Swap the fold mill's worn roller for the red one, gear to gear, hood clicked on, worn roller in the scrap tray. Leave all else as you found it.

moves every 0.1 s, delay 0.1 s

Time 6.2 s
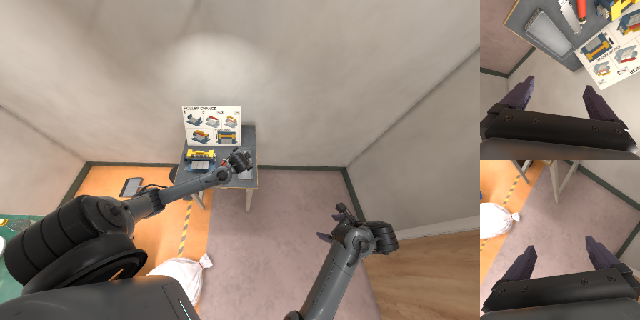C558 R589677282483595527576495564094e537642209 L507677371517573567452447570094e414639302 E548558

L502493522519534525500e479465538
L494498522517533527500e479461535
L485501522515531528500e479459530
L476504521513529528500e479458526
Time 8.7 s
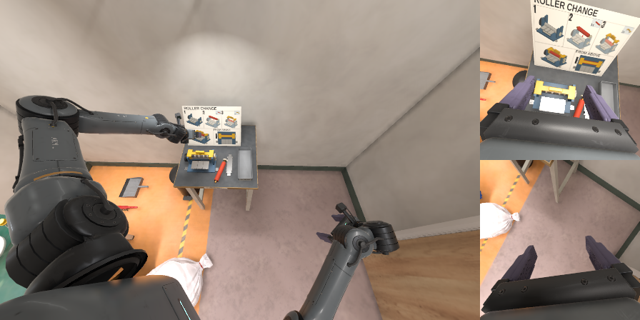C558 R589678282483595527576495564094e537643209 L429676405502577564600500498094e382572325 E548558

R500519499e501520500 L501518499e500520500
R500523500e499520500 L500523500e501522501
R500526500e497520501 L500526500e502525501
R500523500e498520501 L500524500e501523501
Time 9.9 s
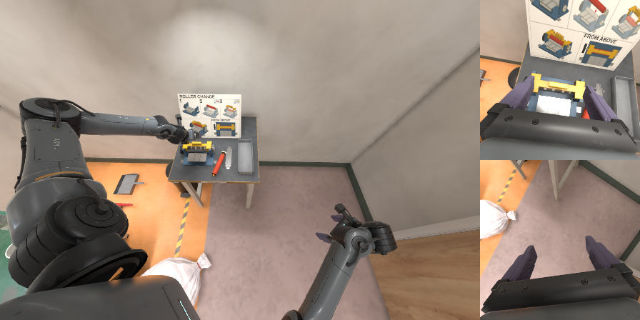C557 R587679280483595527577495564094e534643208 L428677404502577564600500497094e381573324 E548558

R500520500e500520500 L500519500e500520500
R500521500e500520500 L500521500e500520500
R500519500e501520500 L500520500e500520500
R500515500e502520499 L500516500e499518500
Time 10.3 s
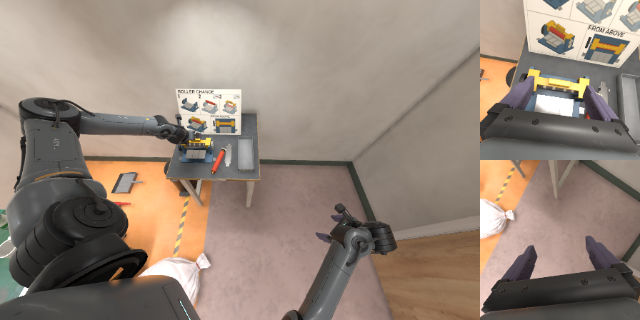C558 R587679280482595527576495565094e535644207 L426677403501577564600500498094e380574322 E548558

R500510500e503517499 L500509500e499512499
R500505500 L500505500
L500501500
hold
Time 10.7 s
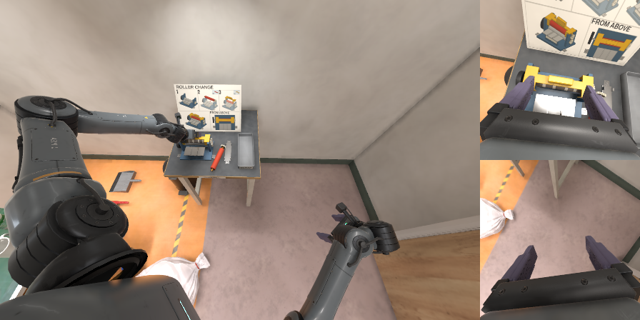C558 R587677281483595528577495564094e534642208 L428675405502577564600500497094e380570326 E548558

hold
hold
L500504502500500500488
L501507504
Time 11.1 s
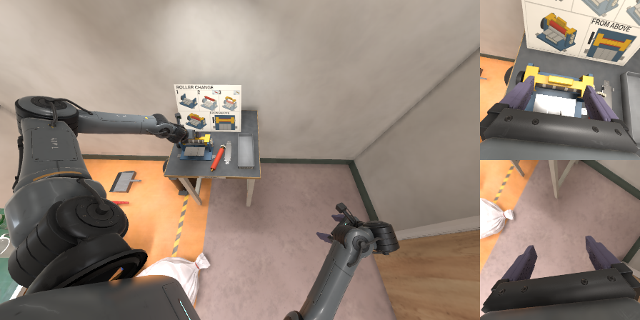C558 R587677281483595528577495564094e534642208 L428676406502577564600500497094e380571326 E548558

L502512507
L502516510501500501500
L502517510
L501515509
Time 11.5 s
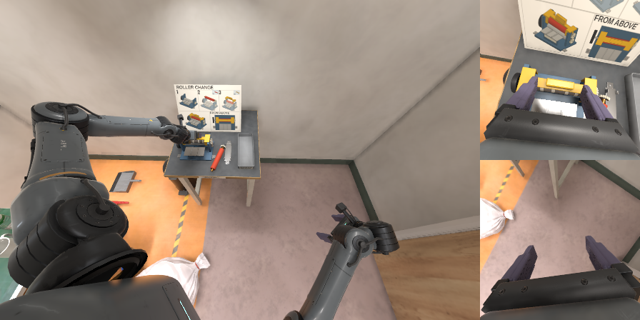C558 R587677281483595528577495564094e534642208 L429682409502576565600501497082e383578327 E548558

L500511507
L500506504500500500460
L500503502500500500460
L500501501500500500460
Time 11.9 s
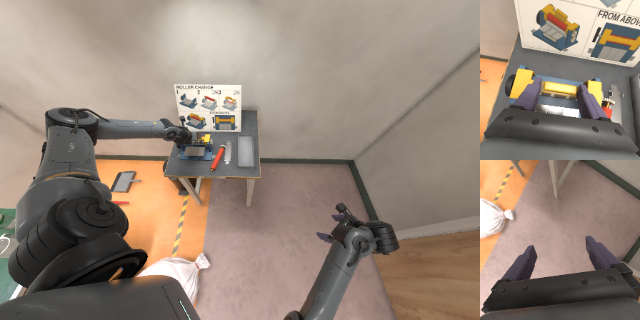C558 R587677281483595528577495564094e534642208 L429685411502576564600501497060e384581328 E548558

L500501501500499500490
L500501501500499500490
L500501501500500500490
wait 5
L500500501
L500497501
L500491501
L500484500
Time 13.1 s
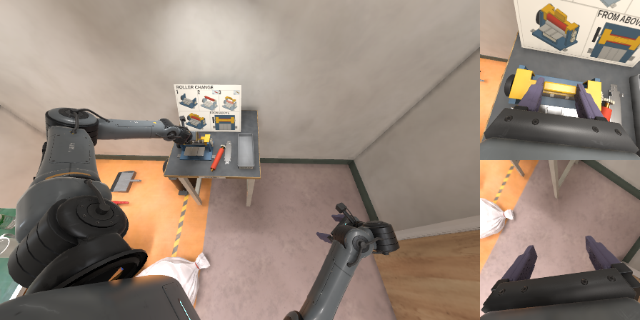C558 R587677281483595528577495564094e534642208 L429684411502576564600501497059e384580328 E548558

L499478497
L497477492
L494481481
L491488470
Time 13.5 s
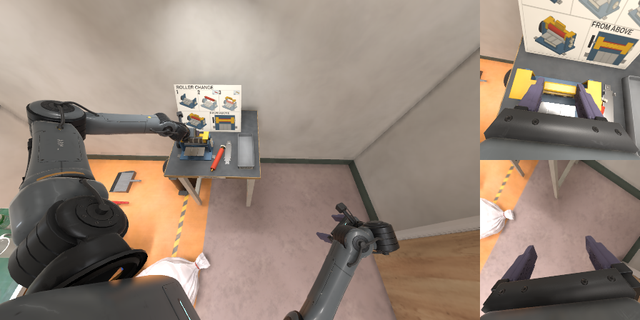C558 R587677281483595528577495564094e534642208 L428675407502576565600500497059e380571326 E548558

L488496459
R500500500 L487502452
L486508450
L487514452
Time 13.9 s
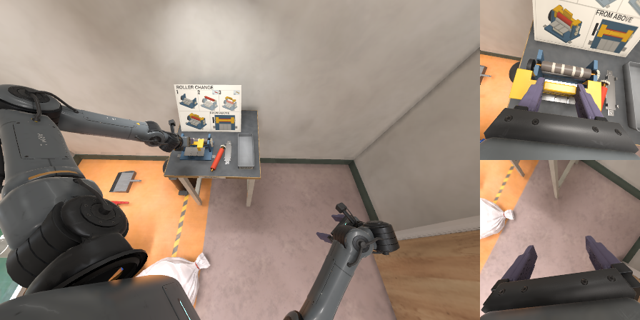C558 R587677281483595528577495564094e534642208 L422675387502576565600501497059e377560322 E548558

L489525461500500501500
L491534470
L495540482
L497540491
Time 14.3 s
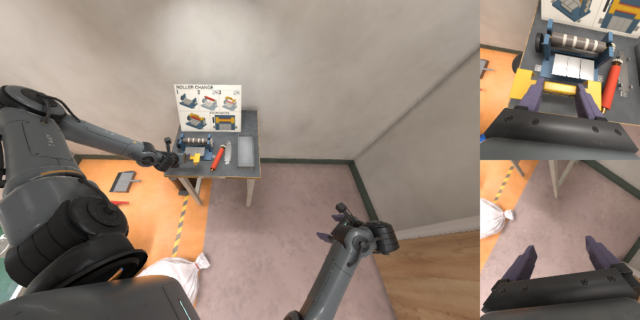C558 R587677281483595528577495564094e534642208 L418689374501576565600502497059e377567324 E548558

L499531497
L500519499
L500508500
L500502500
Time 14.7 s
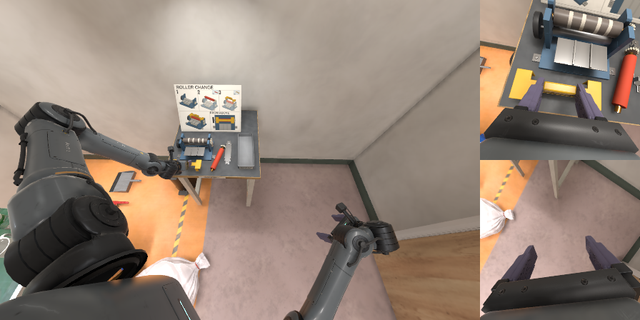C558 R587677281483595528577495564094e534642208 L418698373501576565600501497059e379575325 E548558

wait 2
L500501500
L500504500
L500506500
L500507500
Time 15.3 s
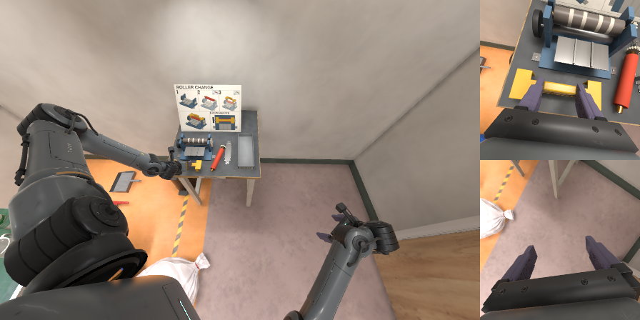C558 R587677281483595528577495564094e534642208 L418700373501576565600502497059e379577325 E548558

L500506500
L500504500500500500523
hold
L500501500
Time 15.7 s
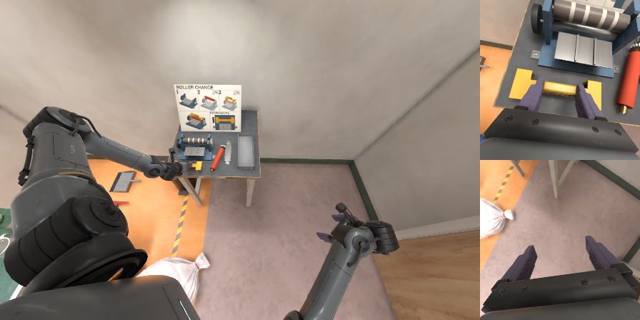C558 R587677281483595528577495564094e534642208 L418702373501576564600501497059e379578325 E548558

hold
hold
hold
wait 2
L500497499
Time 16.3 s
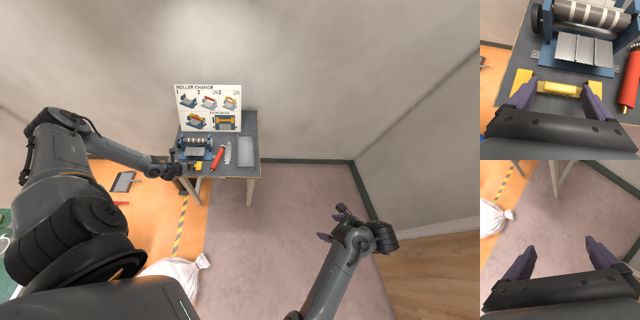C558 R587677281483595528577495564094e534642208 L418702373501576564600501497082e379579325 E548558

L500492499
L501485501500503501500
L502480504500508502465
L503480509500514503500
